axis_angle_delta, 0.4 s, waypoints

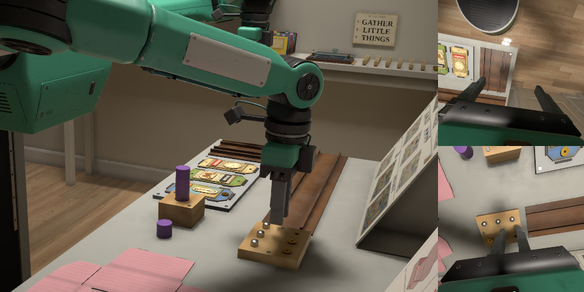R 651 -208 45, -1 0 -100, 1 100 0, 24. L 452 290 167, 0 0 -100, 1 100 0, 110. Base. Camera 814 -1004 393, -31 91 -29, 94 33 5

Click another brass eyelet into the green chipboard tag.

right position: 2.8 -2.8 -0.5; rotation: -0.62 -0.78 -0.07 0.4
left position: 0.0 0.0 0.0
base: 0.0 0.0 0.0
